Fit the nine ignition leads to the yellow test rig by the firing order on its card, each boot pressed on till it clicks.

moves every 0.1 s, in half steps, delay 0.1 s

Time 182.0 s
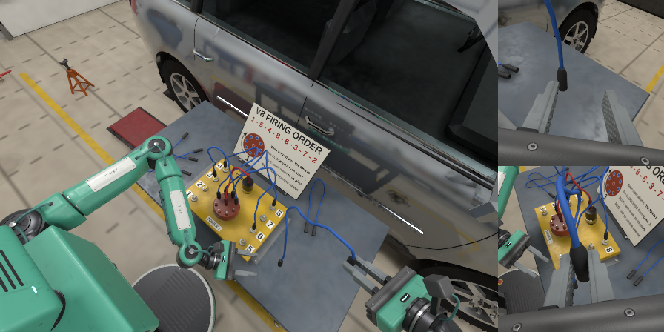C559 R561627274457559569583494556015e545644167 L518697280595531491491500400046e427669368

hold
hold
hold
hold
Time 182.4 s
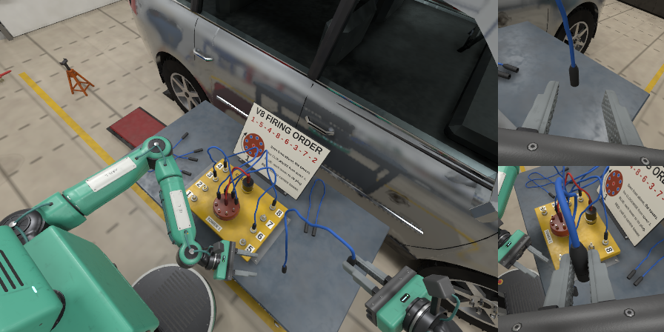C559 R561627274457559569583494556015e545644167 L518697280595531491491500400046e427669368

hold
hold
hold
hold
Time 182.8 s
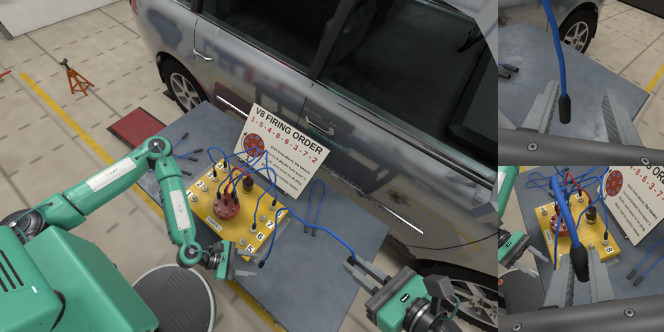C559 R561627274457559569583494556015e545644167 L518697280595531491491500400046e427669368

hold
hold
hold
hold
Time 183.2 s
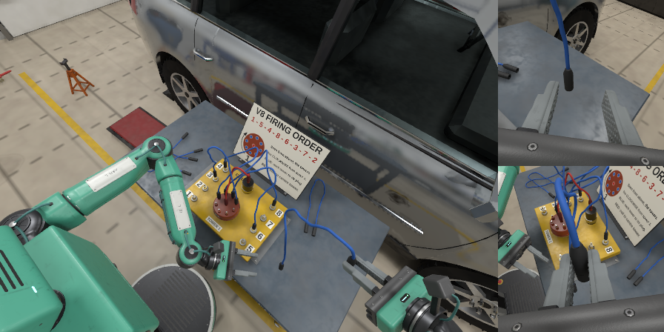C559 R561627274457559569583494556015e545644167 L518697280595531491491500400046e427669368

hold
hold
hold
hold
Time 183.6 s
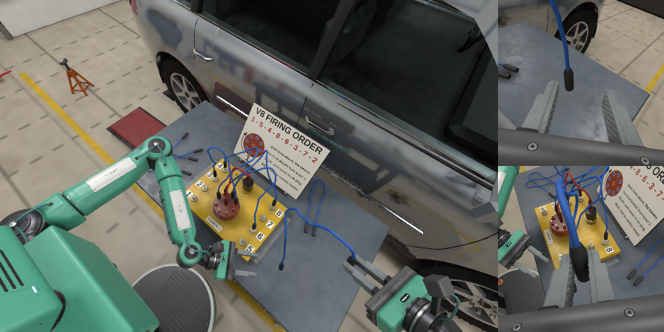C559 R561627274457559569583494556015e545644167 L518697280595531491491500400046e427669368

hold
hold
hold
hold
